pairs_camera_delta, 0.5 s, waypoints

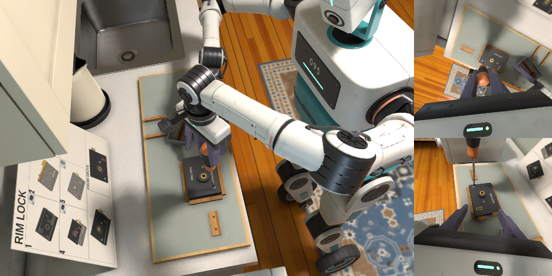R -5 30 1140, -7 98 20, -98 -11 18, 90. L 5 45 962, 9 57 82, -67 -57 48, 28. Base. Camera 1932, -9 -57 -82

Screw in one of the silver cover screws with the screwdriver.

R: position x=+0 y=+1 z=+0 rotation rx=-0.2 ry=+0.0 rz=-0.4 | L: position x=+0 y=+0 z=+0 rotation rx=-5.3 ry=-34.0 rz=-48.6 grip=-28 | base forward=+0 left=+0 turn_left=+0.0
